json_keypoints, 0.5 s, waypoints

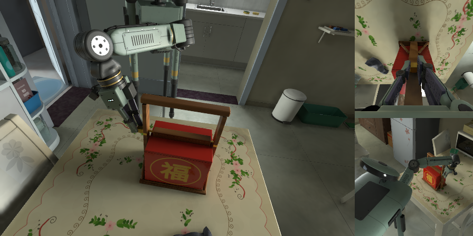R 818 -195 963, 14 32 -94, -92 40 0, 16. Base. Camera 1245 -210 1346, -73 26 -63, 27 96 9
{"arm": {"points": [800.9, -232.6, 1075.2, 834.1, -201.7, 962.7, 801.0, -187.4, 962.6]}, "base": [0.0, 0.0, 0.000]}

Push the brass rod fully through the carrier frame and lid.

{"arm": {"points": [801.8, -233.0, 1074.6, 828.3, -197.5, 962.6, 809.9, -189.6, 962.5]}, "base": [0.2, -0.2, 0.000]}
